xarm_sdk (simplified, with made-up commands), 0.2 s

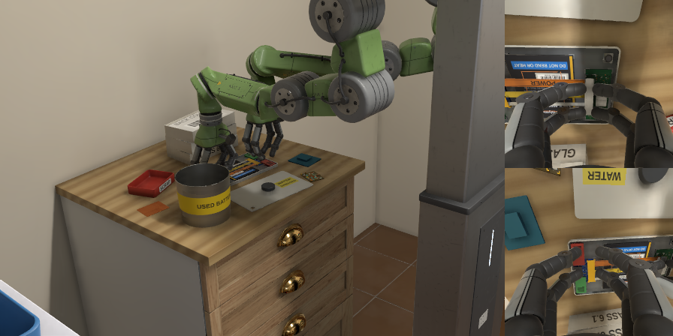R 465 49 941, 1 7 -100, 13 99 8, 18, tips 18 -17 146, 18 17 146, -18 17 147, -18 -17 146. L 520 183 911, 0 0 -100, 13 99 0, 6, tips 18 11 130, 18 -11 130, -18 -11 131, -18 11 131. Base. Camera -632 1231 1628, 63 -65 -41, -74 -67 -6
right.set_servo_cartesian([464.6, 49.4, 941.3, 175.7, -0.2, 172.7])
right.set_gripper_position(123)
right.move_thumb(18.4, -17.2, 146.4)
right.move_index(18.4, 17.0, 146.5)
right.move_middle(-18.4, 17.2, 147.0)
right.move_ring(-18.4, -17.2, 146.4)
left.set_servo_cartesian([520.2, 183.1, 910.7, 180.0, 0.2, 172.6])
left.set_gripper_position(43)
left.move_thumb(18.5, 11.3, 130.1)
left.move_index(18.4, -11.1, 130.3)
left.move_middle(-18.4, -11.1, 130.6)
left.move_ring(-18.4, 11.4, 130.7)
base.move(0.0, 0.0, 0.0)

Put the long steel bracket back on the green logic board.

right.set_servo_cartesian([464.7, 49.8, 941.1, 175.7, -0.2, 172.7])
right.set_gripper_position(125)
right.move_thumb(18.4, -17.7, 146.8)
right.move_index(18.4, 17.7, 146.6)
right.move_middle(-18.4, 16.9, 146.9)
right.move_ring(-18.4, -17.6, 146.8)
left.set_servo_cartesian([520.2, 183.7, 910.4, 180.1, 0.2, 172.8])
left.set_gripper_position(0)
left.move_thumb(18.4, 8.8, 128.8)
left.move_index(18.4, -6.6, 128.0)
left.move_middle(-18.4, -6.3, 128.3)
left.move_ring(-18.4, 6.1, 128.2)
base.move(0.0, -0.1, 0.0)
